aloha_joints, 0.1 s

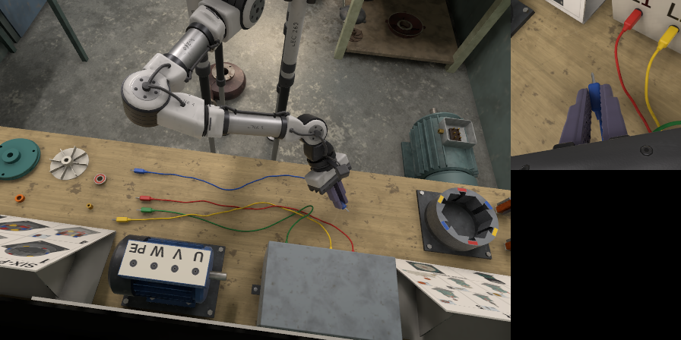R joints 28 91 -107 130 37 -55 -107, 630 324 94, 45 52 -72, 75 -66 -1, 12. Torso joints 674. Camera 966 106 854, -46 -2 -89, -12 99 4
[0.492, 1.582, -1.876, 2.264, 0.641, -0.960, -1.871, 0.11, 0.674]

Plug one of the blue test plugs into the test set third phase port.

[0.485, 1.551, -1.863, 2.264, 0.599, -1.104, -1.751, 0.00, 0.674]
